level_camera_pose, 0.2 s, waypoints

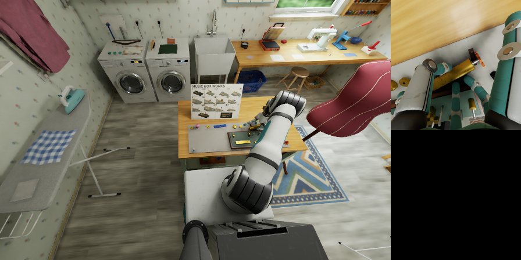R 532 899 617, 0 100 0, 34 0 -94, 37, tips 0 -26 147, 113 -37 129, 15 21 147, -16 21 147, -113 -37 129. Base. Camera 941, 1 84 54, 100 -1 0
R633725404500600500534500406037t500500500i500500500m500500500r500500500l500500500 B500500500

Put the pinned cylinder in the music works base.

R633727404500600500534500406027t500504500m497497500r503496500l499500500
